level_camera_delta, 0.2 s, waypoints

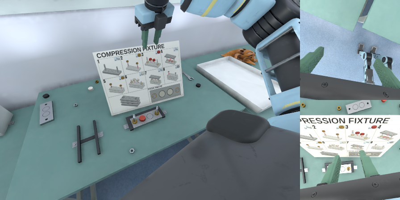R 2 162 460, -11 94 33, 84 -8 53, 41. L -430 303 -108, 0 100 0, 83 0 56, 110. Base. Head -34 46. Camera 477, 0 72 69, 100 0 0

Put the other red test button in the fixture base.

R504500536500500500500 L500500500500500500500 B501499500
